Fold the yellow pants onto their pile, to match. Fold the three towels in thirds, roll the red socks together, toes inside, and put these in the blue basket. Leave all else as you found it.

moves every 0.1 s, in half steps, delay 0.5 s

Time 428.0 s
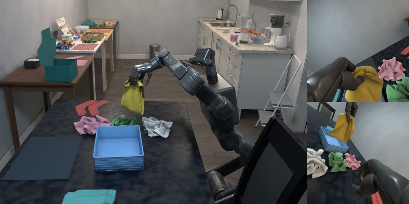C522 R487662740478595478433469432031t515524624i521570625m504570625r487571622l472572609e565655817 L475632653463593497591537518003t524461624i517440627m504448625r487452621l472450610e547608587

hold
hold
hold
hold
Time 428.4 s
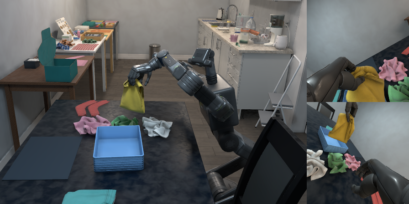C522 R487662738478595478433469432031t515524624i521570625m504570625r487571622l472572609e564655815 L475632652463593497591537517003t524461624i517440627m504448625r487452621l472450610e546608585

L502498498
hold
hold
hold
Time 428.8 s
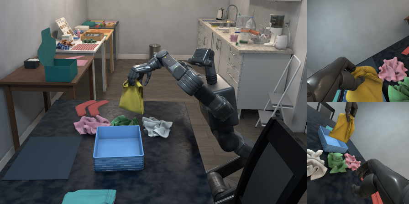C522 R486662738479595478433469432031t515524624i521570625m504570625r487571622l472572609e564655815 L474632652463593497591537517003t524461624i517440627m504448625r487452621l472450610e546609585

hold
hold
hold
hold
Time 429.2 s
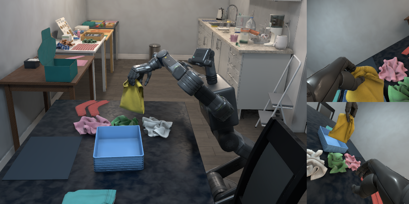C522 R486662739478595478433469432031t515524624i521570625m504570625r487571622l472572609e564655815 L474632652463593497591537517003t524461624i517440627m504448625r487452621l472450610e546609585

hold
hold
hold
hold
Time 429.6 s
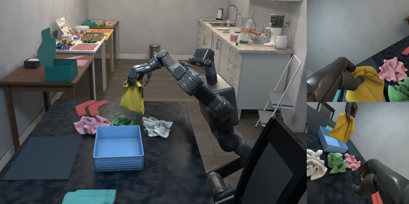C522 R486662738478595478433469432031t515524624i521570625m504570625r487571622l472572609e564655815 L474632652463593497591537517003t524461624i517440627m504448625r487452621l472450610e546609585

hold
hold
hold
hold
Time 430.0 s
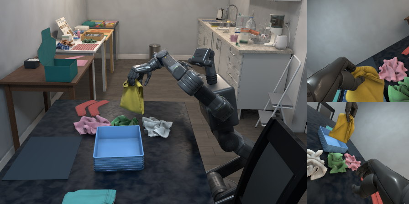C522 R486662738478595478433469432031t515524624i521570625m504570625r487571622l472572609e564655815 L474632652463593497591537517003t524461624i517440627m504448625r487452621l472450610e546609585

hold
hold
hold
hold
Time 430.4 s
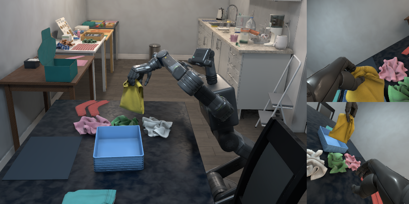C522 R486662738478595478433469432031t515524624i521570625m504570625r487571622l472572609e564655815 L474632652463593497591537517003t524461624i517440627m504448625r487452621l472450610e546609585

hold
hold
hold
hold
